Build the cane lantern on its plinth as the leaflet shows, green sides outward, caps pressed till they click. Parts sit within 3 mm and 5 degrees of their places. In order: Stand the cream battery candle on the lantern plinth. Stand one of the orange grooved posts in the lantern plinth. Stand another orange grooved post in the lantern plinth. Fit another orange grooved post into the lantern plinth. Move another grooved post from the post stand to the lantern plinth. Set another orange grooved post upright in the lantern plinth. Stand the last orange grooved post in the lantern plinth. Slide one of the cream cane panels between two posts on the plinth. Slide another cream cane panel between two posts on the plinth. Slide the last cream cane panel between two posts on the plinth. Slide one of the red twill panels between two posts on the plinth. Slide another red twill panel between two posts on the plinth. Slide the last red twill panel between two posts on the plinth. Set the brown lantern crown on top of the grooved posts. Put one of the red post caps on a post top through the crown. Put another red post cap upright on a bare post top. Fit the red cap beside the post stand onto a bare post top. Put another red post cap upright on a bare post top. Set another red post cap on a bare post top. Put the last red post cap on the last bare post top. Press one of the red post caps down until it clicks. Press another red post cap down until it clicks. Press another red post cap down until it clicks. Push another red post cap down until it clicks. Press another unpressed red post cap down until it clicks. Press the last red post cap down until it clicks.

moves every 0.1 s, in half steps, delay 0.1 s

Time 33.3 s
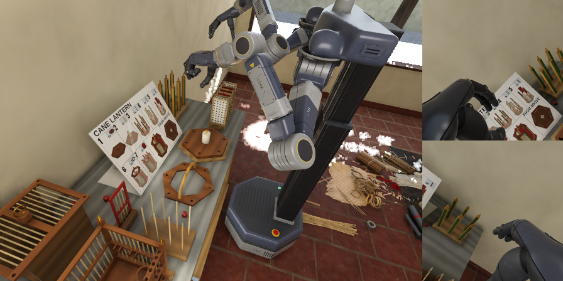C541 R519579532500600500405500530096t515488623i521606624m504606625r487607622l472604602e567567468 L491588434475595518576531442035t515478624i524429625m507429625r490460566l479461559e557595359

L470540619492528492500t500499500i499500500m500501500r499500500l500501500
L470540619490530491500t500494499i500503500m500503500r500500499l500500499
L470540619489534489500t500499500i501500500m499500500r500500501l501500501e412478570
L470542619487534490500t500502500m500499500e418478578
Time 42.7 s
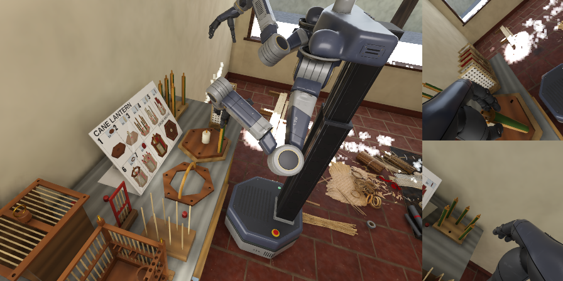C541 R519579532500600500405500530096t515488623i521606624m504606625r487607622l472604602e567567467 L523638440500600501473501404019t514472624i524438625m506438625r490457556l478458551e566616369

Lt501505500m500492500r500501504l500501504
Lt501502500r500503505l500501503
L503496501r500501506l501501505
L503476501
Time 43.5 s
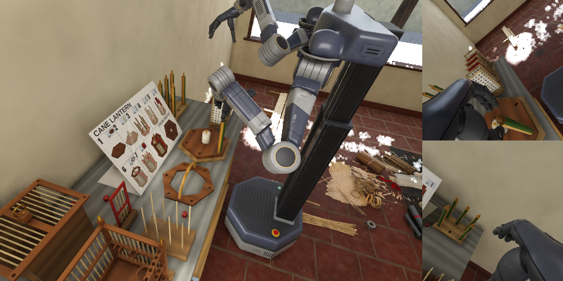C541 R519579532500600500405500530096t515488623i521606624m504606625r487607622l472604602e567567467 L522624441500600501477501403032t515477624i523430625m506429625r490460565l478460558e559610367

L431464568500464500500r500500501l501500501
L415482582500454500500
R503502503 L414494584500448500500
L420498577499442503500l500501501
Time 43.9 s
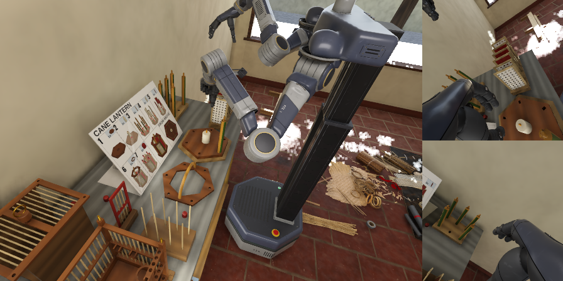C541 R519579532500600500405500530096t515488623i521606624m504606625r487607622l472604602e567567467 L507619454500600501504501400033t515477624i524429625m506429625r490460566l479460559e546604372

L426500573499438503500e450480541
L432500566501438502500e454480541
L435502562501438502500e457484547
L437502562501438502500e456484556
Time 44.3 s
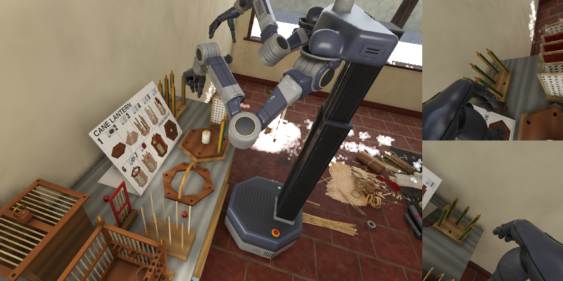C541 R519579532500600500405500530096t515488623i521606624m504606625r487607622l472604602e567568467 L489619471500600500552500415033t515477624i524429625m506429625r490460566l479461560e531598384

L437502562501438502500
L436502564499438503500
L432502566499438503500
L426502571499438503500e460468600
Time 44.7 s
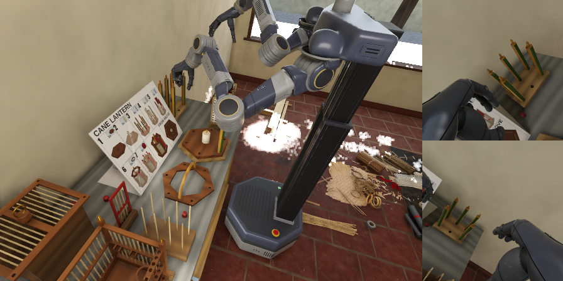C541 R519579532500600500405500530096t515488623i521606624m504606625r487607622l472604602e567568467 L474619485500600500585500447033t515477624i524429625m506429625r490460566l479461560e521593401

L420502577499440503500e465462613
L416504579499448503500e475458621
L418504578501458502500
L427506568501468502500
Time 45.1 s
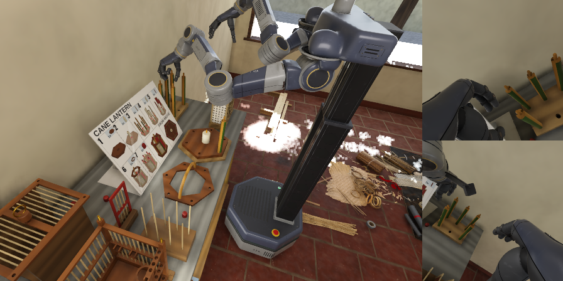C541 R519579532500600500405500530096t515488623i521606624m504606625r487607622l472604602e567568467 L456619502501600500598499482033t515477624i524429625m506429625r490460566l479461560e515584427

L441510555499476503500
L461516536499484503500
L479520518
L493516503
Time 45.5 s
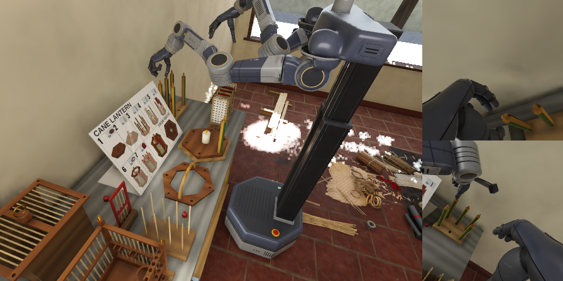C541 R519579532500600500405500530096t515488623i521606624m504606625r487607622l472604602e567568467 L446622511501600500600499494033t515477624i524429625m506429625r490460566l479461560e517579444

hold
L504502498
L504500500
hold
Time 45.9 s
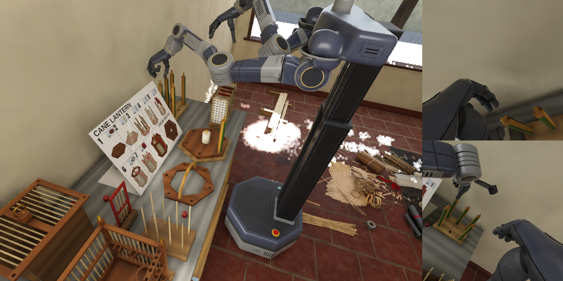C541 R519579532500600500405500530096t515488623i521606624m504606625r487607622l472604602e567568467 L446623511500600500600500495033t515477624i524429625m506429625r490460566l479461560e518580444

L504504500
L504522500
L504544500t500496500i500504500m500504500
L504554500i500505500m500505500
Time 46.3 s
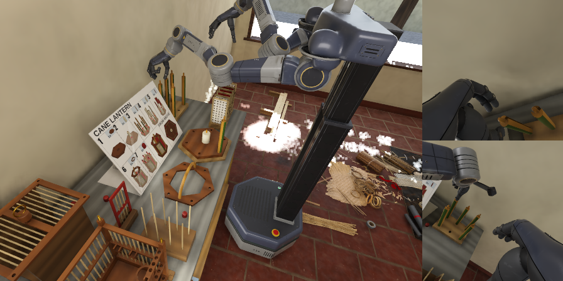C541 R519579532500600500405500530096t515488623i521606624m504606625r487607622l472604602e567568467 L445628511500600500600500494031t515477624i524430625m506430625r490460566l479461560e518582444

L504554500t500496500i500505500m500505500
L506544499t500496500i500505500m500505500
L506530499i500505500m500505500
L506514499t500497500i500505500m500505500
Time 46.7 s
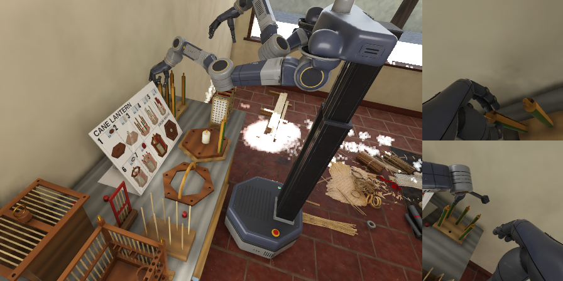C541 R519579532500600500405500530096t515488623i521606624m504606625r487607622l472604602e567568467 L445637511500600500600500494019t515471624i524437625m506437625r490460566l479461560e520586445

Lt500496500i500505500m500505500
Lt500501500i500505500m500501500
Li500505500
Lt500498500i500501500m500502499
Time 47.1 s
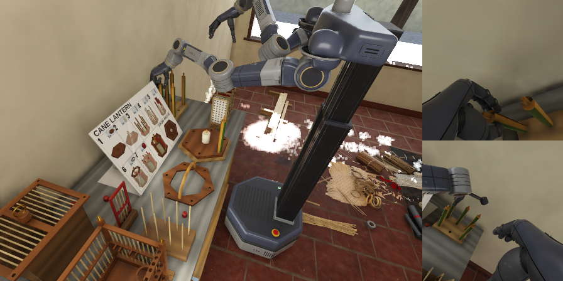C541 R519579532500600500405500530096t515488623i521606624m504606625r487607622l472604602e567568467 L445638511500600500600500494017t515472624i524442626m506439626r490460566l479461560e520586445

Lt501492498i499501499m500504498r500500499l500500499
Lt501490498i499501499r500500497l501500497
Li499503499m499505499
L506496499t500491498m499505498r500500497l501499497
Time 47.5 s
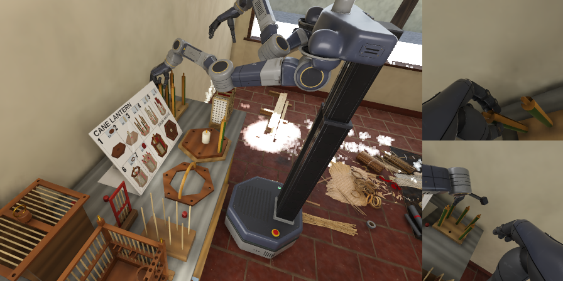C541 R519579532500600500405500530096t515488623i521606624m504606625r487607622l472604602e567568467 L445638511500600500600500494014t515470624i524442626m506439626r490460563l479461557e520586445

L506482499t500492498i499504499r500500497l501500497
L506466498l500500498
L508454494r500500497l500500498e492476492
L516446487500504500500
